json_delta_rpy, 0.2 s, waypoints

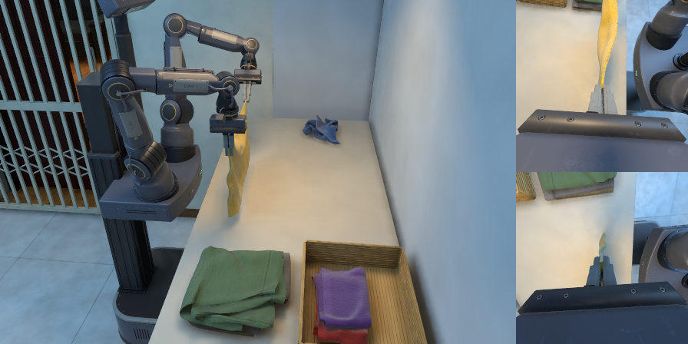R 353 -209 300, 0 -7 -100, -100 0 0, 3. L 353 220 311, 0 -66 -75, -100 0 0, 2. Base. Camera 586 -1425 973, -10 85 -52, 99 11 -1

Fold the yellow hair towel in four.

{"right": {"position": {"x": 1.0, "y": 0.3, "z": -5.4}, "rotation": {"roll": 0.0, "pitch": 1.0, "yaw": 0.0}, "grip": 0.00}, "left": {"position": {"x": 0.9, "y": 0.3, "z": -5.5}, "rotation": {"roll": 0.0, "pitch": 0.5, "yaw": 0.0}}, "base": {"forward": 0.0, "left": -0.1, "turn_left": 0.0}}
